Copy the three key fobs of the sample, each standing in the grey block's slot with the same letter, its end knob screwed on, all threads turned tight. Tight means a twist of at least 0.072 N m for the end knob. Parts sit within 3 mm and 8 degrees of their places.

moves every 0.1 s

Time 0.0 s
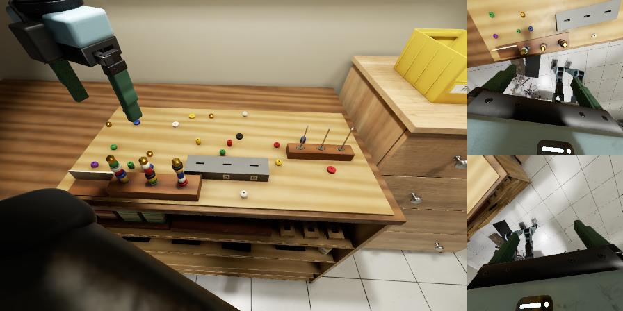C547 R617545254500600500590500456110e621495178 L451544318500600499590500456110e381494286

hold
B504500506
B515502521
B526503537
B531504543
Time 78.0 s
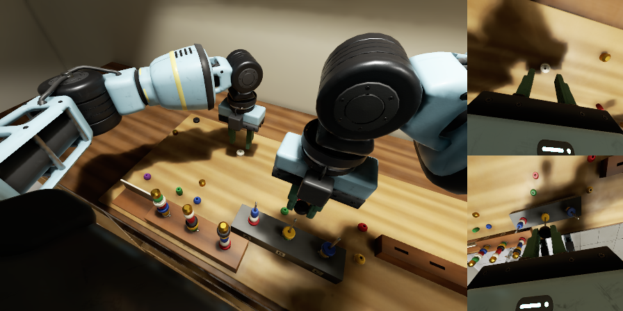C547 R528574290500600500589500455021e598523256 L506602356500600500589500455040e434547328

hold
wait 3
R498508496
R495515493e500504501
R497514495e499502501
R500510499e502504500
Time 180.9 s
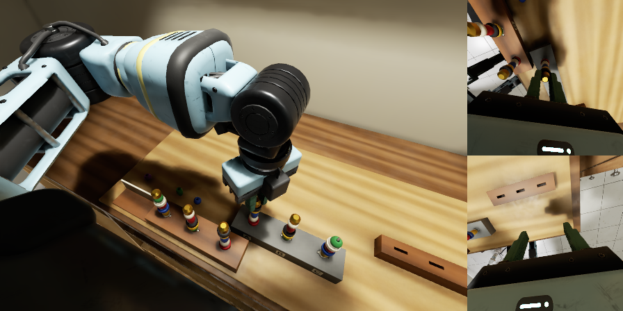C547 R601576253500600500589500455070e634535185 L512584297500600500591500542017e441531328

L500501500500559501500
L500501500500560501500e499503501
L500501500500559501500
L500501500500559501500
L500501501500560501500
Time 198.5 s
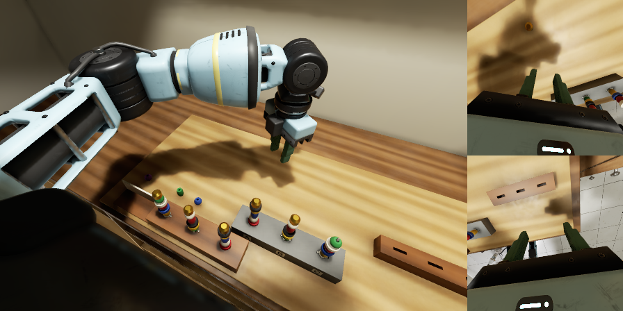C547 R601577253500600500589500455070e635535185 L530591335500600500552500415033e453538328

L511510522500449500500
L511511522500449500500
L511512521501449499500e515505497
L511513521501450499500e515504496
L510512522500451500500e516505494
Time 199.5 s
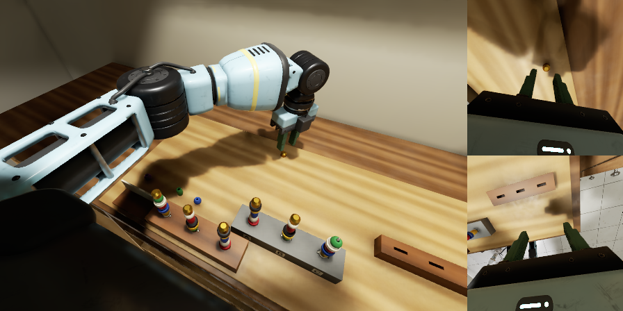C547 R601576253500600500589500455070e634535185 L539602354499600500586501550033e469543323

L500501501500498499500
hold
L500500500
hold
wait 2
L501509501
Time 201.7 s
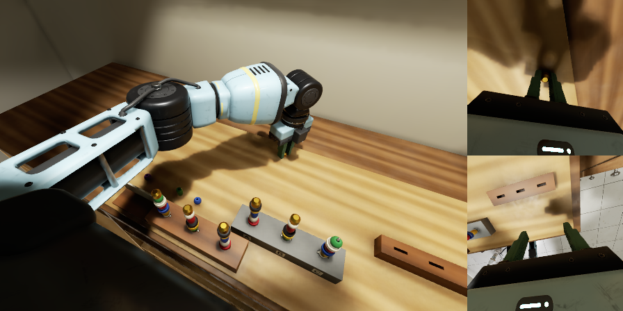C547 R601576253500600500589500455070e634535185 L540611355500600500585500553017e470549322

L501482485
L502479473e491487506
L502476463
L502475457
L503476455
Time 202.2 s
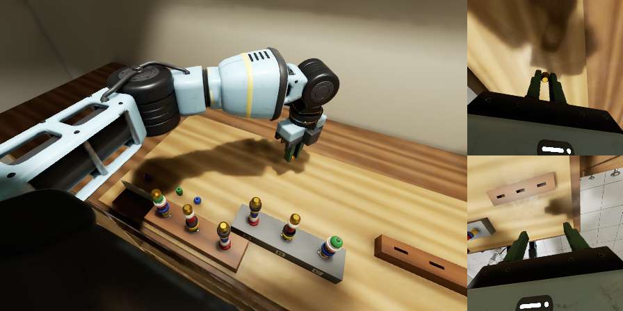C547 R601576253500600500589500455070e634535185 L541599340500600500585499553017e464543325

L504478453
L504479452e504488499
L504479452e506486498
L503479452
L503480452
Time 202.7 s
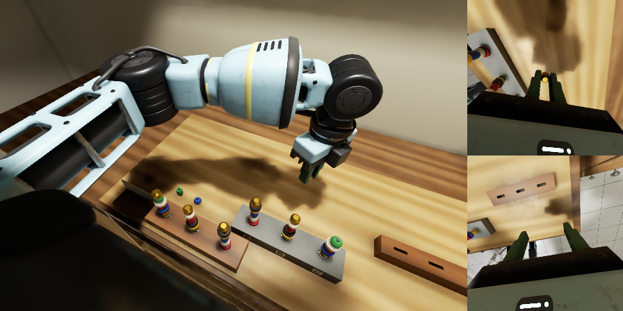C547 R601576253500600500589500455070e634535185 L542588314500600500585500553017e466537324

L504481452
L504482452500500501500
L504484454
L503486458
L502490467e513491493
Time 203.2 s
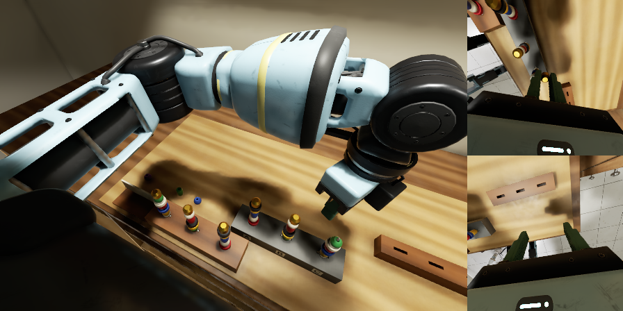C547 R601576253500600500589500455070e634535185 L544579289500600500585500553017e474532320

L502494477
L501498486
L501500492
L501501496
L500502499
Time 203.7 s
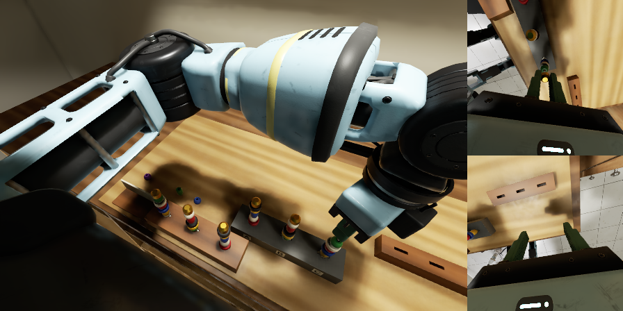C547 R601576253500600500589500455070e634535185 L545577281500600500585500553017e478530318

hold
hold
hold
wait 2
L502504498
L503509496
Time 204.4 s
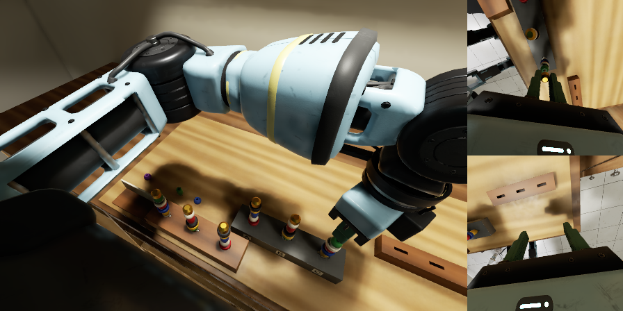C547 R601576253500600500589500455070e635535185 L545579281500600500585500553017e478531318

L501510497
L500508500
L499507502
L498507502
L499506501
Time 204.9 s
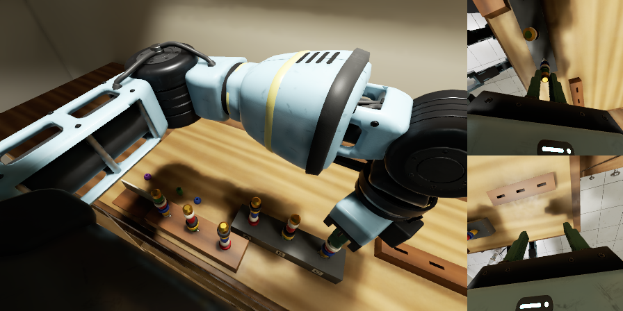C547 R601576253500600500589500455070e634535185 L545583281500600500585500553017e478534319

L500505500
L500503500
L500502500500501500500
hold
hold
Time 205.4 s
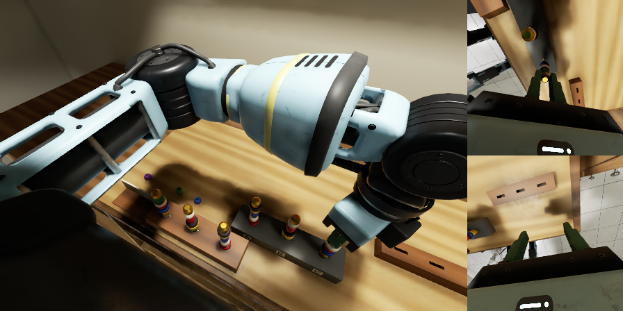C547 R601576253500600500589500455070e635535185 L545583281500600500585500553017e478534319

L500502500500511500500
L500502500500525500500
L500502500500541500500e500501500
L500502500500552501500
L500502500500557501500
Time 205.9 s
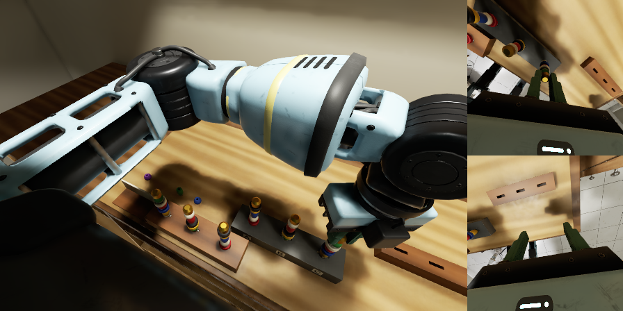C547 R601576253500600500589500455070e635535185 L545584281500600500600500500017e478535319

L500502500500558501500
L500502500501559501500e500500500
L501502500501559501500
L501502500501559501500
L500502500500558501500
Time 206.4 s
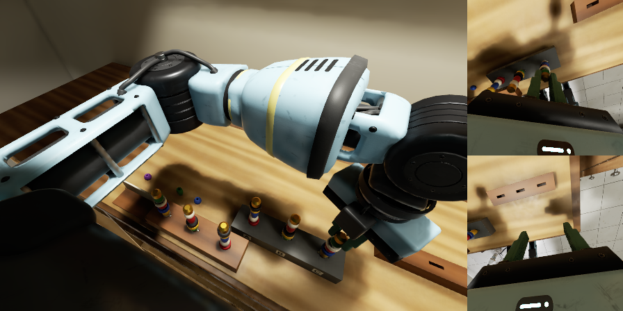C547 R601576253500600500589500455070e634535185 L546584281500600500538500407017e479536318

L500502501500558500500e500501500
L500502501500559500500
L500502500501559500500
L500501500501558501500
L500501500501558501500e500499500
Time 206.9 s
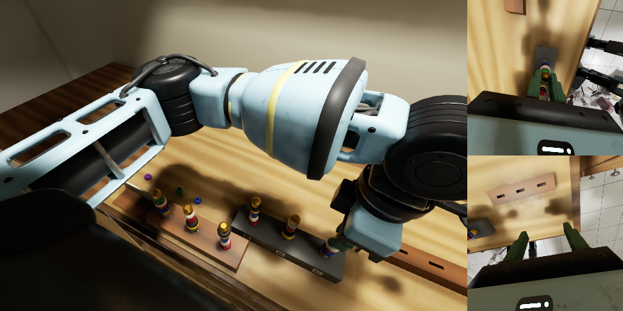C547 R601576253500600500589500455070e634535185 L546584281500600499436499423017e479537318

L500501500501558500500
L499501500501559500500
L499501501501559500500
L500501501501558500500e500499500
L500501500500558500500
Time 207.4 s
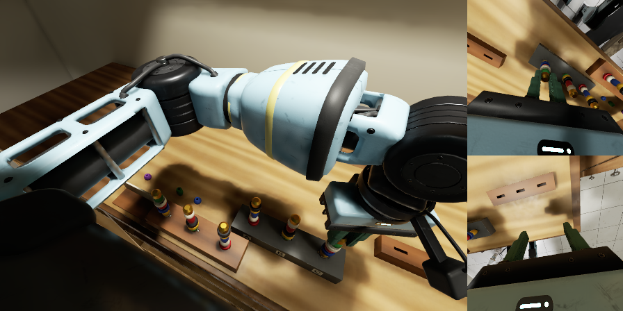C547 R601576253500600500589500455070e635535185 L545584281500600500400500510017e479538318

L500501500500558500500
L500501500500558500500e500500500
L500501501500558500500
L499501501500558500500
L499501501500558500500
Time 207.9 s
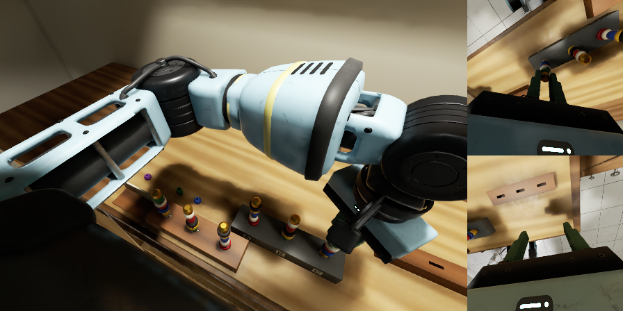C547 R601576253500600500589500455070e634535185 L545584281500600500462500592017e478538319

L500501501501556500500e500499500
L500501501501546500500
L500501501501531500510
L501501501500506500508
L501501500500481500500
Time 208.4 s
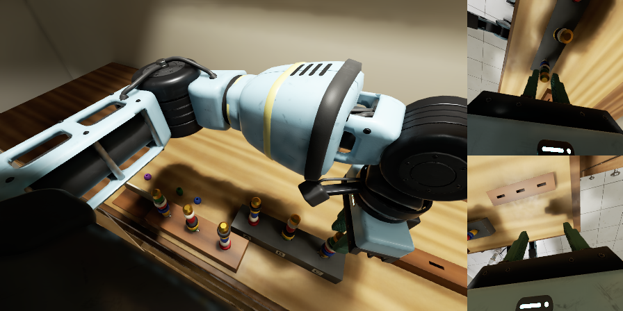C547 R601576253500600500589500455070e634535185 L545584281500600500522500598025e478538319

L501500500500460500500
L500500500500447500500e500497500
L500500500500441500500
L500499500500440500500
L500500500500441500500
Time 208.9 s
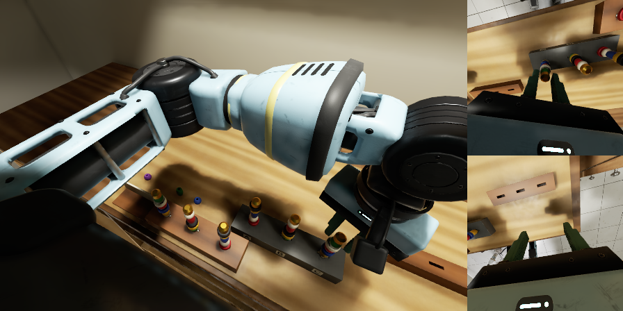C547 R601576253500600500589500455070e634535185 L545584281500600500429500571025e479538318

L500500500500441499500e500497500
L500500500500441499500
L500500500500440500500
L500500500500440500500
L500500500500441500500e500497500
